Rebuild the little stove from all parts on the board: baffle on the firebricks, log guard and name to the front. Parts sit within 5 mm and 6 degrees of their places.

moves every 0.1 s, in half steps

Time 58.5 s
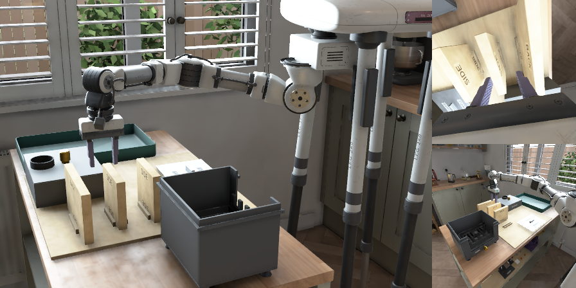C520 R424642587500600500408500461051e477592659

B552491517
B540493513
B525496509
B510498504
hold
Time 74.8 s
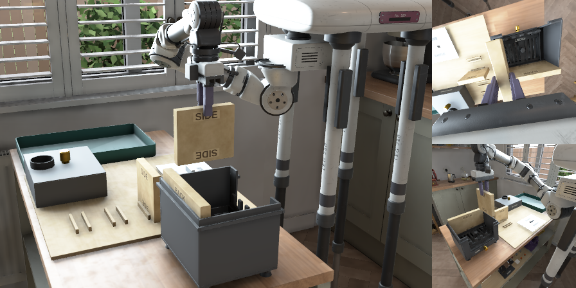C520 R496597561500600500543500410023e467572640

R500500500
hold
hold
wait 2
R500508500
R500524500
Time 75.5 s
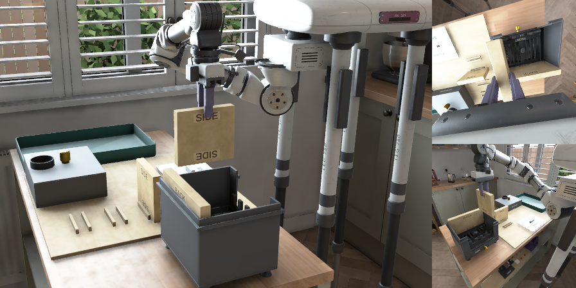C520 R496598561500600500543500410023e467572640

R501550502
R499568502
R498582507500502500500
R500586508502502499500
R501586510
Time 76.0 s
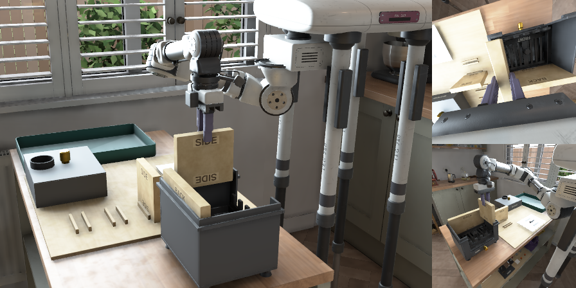C520 R496616562500600500542500409023e463581643

R501580510502500501500
R500564508502500501500
R501548504
R498536501500500500500
R498532501498500499500
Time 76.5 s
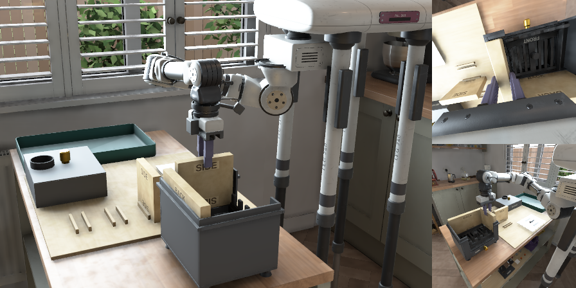C520 R496632563499600501542501409023e461588644

R498522501
R501514502
R500506500
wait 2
R500502500500500500514
hold
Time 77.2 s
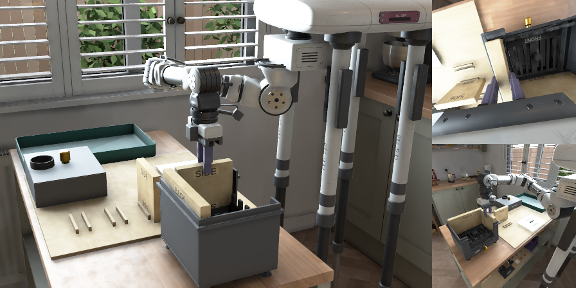C520 R496635563500600500542500409023e460590645

R500500500
R500498500
R500496500
hold
R500498500
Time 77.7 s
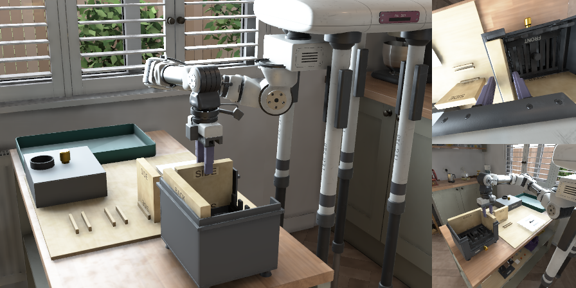C520 R496635563500600500542500409037e460590645

hold
hold
R500486500
R498470501
R495458503500506500500
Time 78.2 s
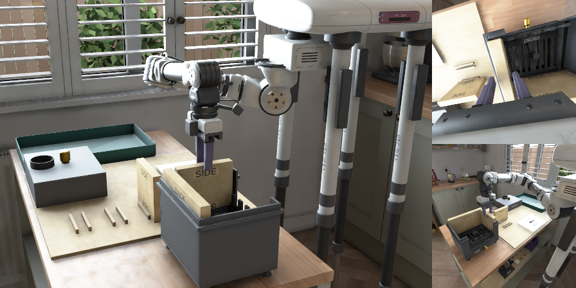C520 R496631563500600500542500409037e461589645

R488454509500514500514
R473458522500532500500
R457466534500550500500
R444486548500564500500
R438502556500568500500
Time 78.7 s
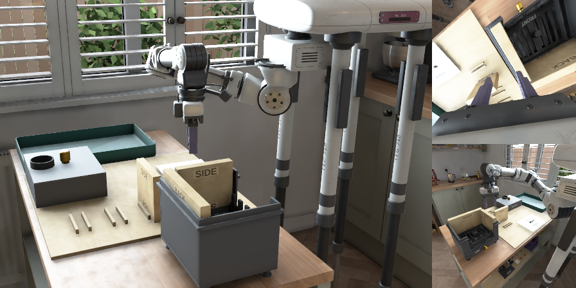C520 R486623571500600500505500400051e462583654

R435518559500570500500
R434526557500570500500
R436532556500572500500
R438534554500570500500
R438536554500570500500
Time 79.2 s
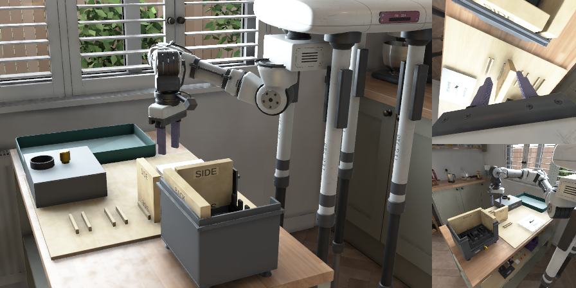C520 R470630585500600500446500416051e464584673

R438538554500570500500
R439540551500568500500
R444540548500562500500
R458538536500548500500
R471532524501532502500
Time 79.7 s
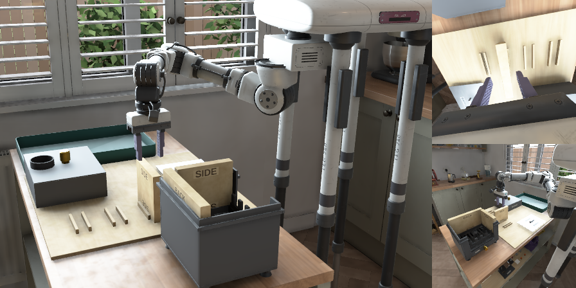C520 R457640597500600500411500454051e467586686

R487520512501516502500
R495510505
hold
hold
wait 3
R500514500
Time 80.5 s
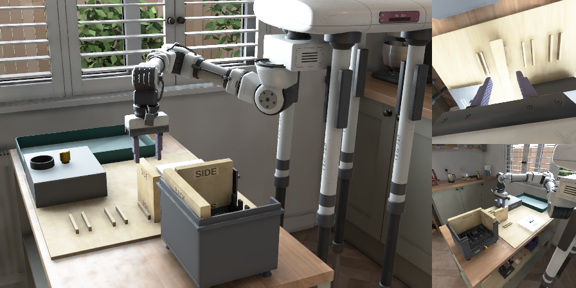C520 R456642598499600500409499458051e468587688

R500530500
R501544502
R501544502
R501530502
R500514500
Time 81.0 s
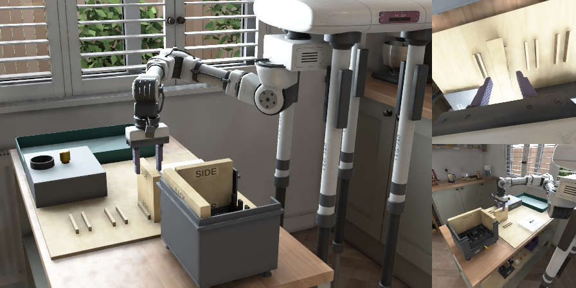C520 R456651598499600500409499458051e467591688

R500504500
hold
R500500500499500498460
R500500500499500498460
R500500500500500500460
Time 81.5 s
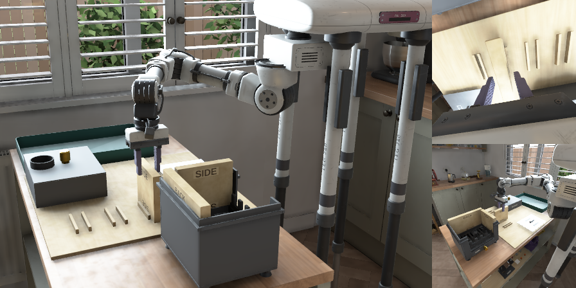C520 R456651598500600500409500458035e467592688

R500500500500500500460
R500500500500500500472
hold
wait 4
R500486500
R499466498
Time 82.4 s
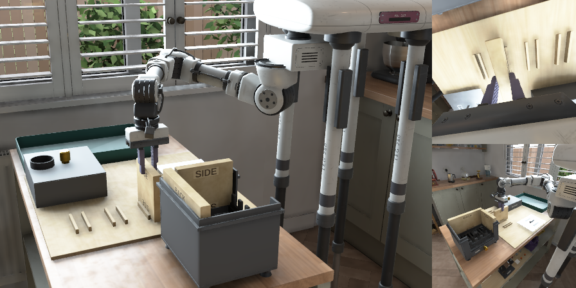C520 R456650598500600500409500458023e467591688

R505432495500494500500
R511402487500488500500
R521382478501476502500
R529374470501466502500
R536372466500460500500
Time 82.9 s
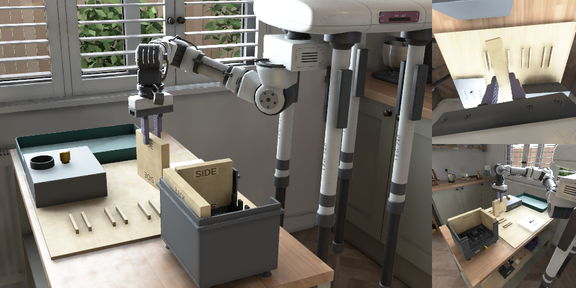C520 R460624593500600500419500441023e468580683

R540374463500458500500
R543380458500454500500
R549386450500452500500
R555402436500450500500
R562420422498448501500
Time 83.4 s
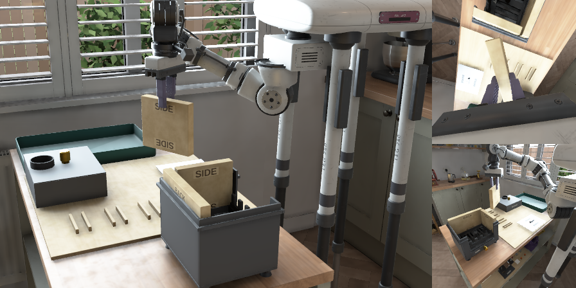C520 R471598582500600501446501416023e469569668

R569444409498448501500
R574464402500448500500
R576484395500450500500
R577496391500452500500
R577504391500454500500
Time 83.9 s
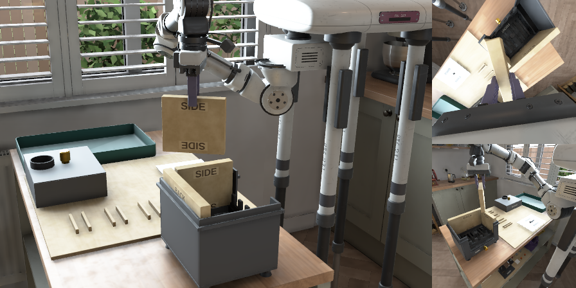C520 R489590557500600501487501401023e471565639

R574510389498456501500
R574514389498456501500
R574516389498456501500
R571518392500458500500
R567520400500462500500
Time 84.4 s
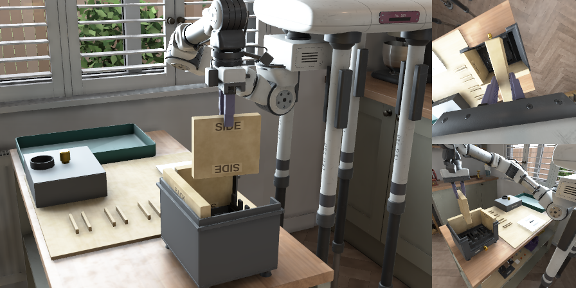C520 R510594527500600501529501404023e481567610

R551520420500470500500
R535518445498478501500
R516512473498488501500
R504506491
R499500498
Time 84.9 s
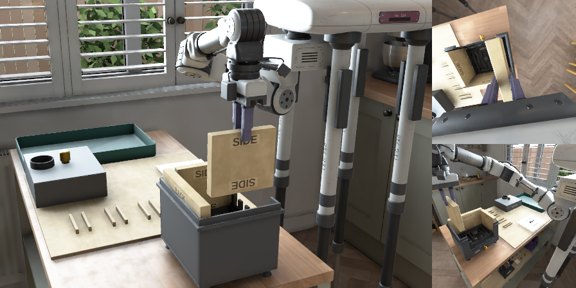C520 R516598517500600500543500409023e489570598

hold
hold
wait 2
R500508500
R500524500
R500550500
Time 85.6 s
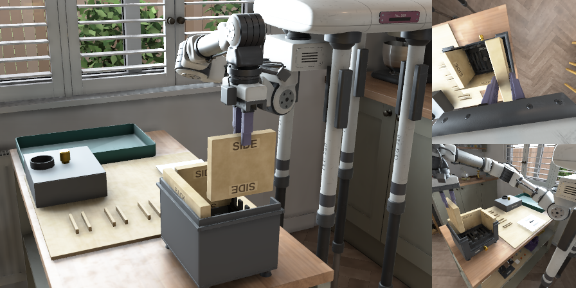C520 R516601517500600500542500409023e488571598

R501568498499500498500
R503582495
R507586494
R509586494498500499500
R507580494
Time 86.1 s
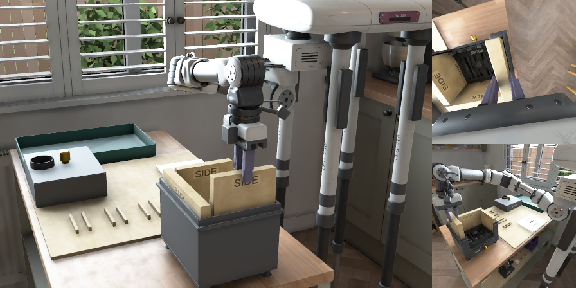C520 R518622516501600498542498409023e483581598

R503564497
R502548499
R502536499
R499530498502500501500
R498522499
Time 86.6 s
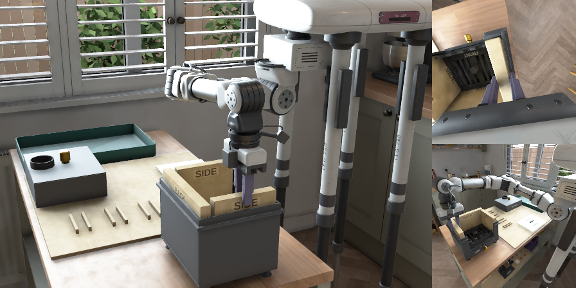C520 R518634515501600499542499409023e481587598

R500514500502500501500
hold
hold
R500504500500500500514
R500502500
R500500500
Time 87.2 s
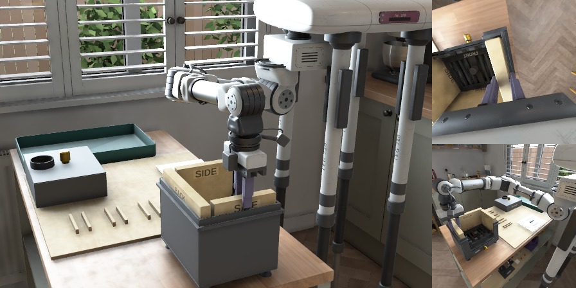C520 R518635515500600500542500409030e481587597

R500498500
hold
R500496500
hold
R500498500
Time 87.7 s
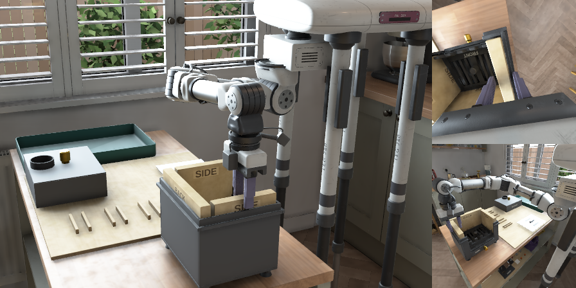C520 R518634515500600500542500409037e481587597

hold
hold
hold
hold
hold
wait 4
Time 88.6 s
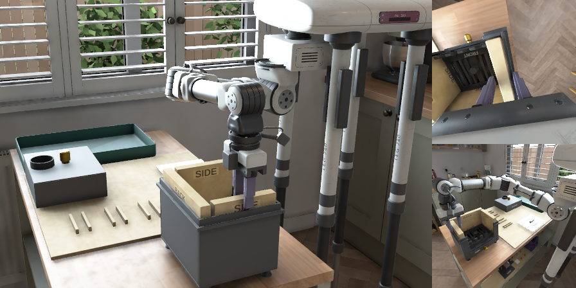C520 R518634515500600500542500409037e481587597

R500484500
R499468502
R496454516500504500500
R491452536502510499503
R480454573501522498500
